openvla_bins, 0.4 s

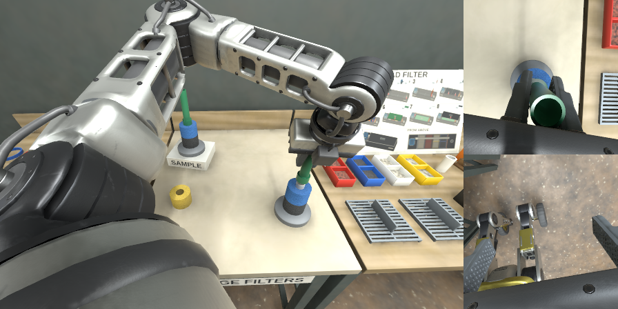R 371 198 0, 0 79 62, 60 49 -63, 110. L 166 15 422, 6 45 89, 99 9 -11, 20. Base. Head 53 38. Camera 1266, 0 -79 -62

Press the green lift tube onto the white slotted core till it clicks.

128 128 128 128 128 128 255 127 140 139 128 128 128 0 128 128 128 128 128
